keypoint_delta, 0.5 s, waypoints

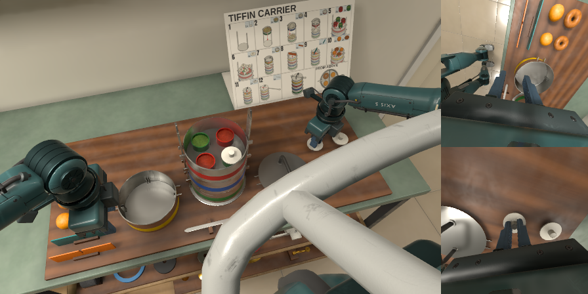R 276 713 492, 0 100 0, 74 0 68, 12. L -232 553 200, 1 100 1, -23 0 97, 36. Base. Camera 748, -1 83 55, 100 2 0

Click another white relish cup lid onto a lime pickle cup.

R400379485519500504482500498 L500500500 B500500500
